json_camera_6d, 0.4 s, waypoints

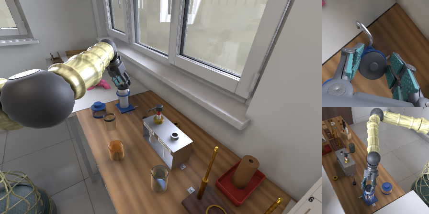R -223 -140 905, 12 56 82, 93 24 -30, 58. Camera 572, 4 -83 -56
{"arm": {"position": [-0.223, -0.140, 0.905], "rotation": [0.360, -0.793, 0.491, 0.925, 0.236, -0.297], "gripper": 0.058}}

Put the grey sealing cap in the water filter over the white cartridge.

{"arm": {"position": [-0.223, -0.140, 0.905], "rotation": [0.365, -0.791, 0.491, 0.923, 0.241, -0.299], "gripper": 0.078}}
